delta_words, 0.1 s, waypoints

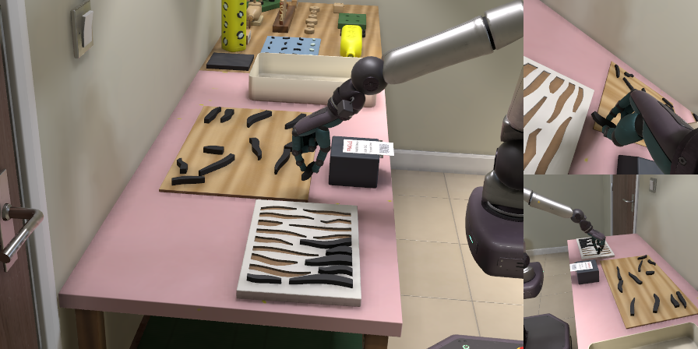R 115 685 1508, 1 100 0, -95 1 30, 3, tips 15 34 124, 16 59 125, 7 45 62, -10 42 56, -22 41 51. Base. Camera 774, 1 42 91, 100 -2 0

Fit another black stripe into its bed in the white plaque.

R right 11 near 53 cw 18 tipleft 1 close 3t500508498i501492498m500500500r500500499l500500500
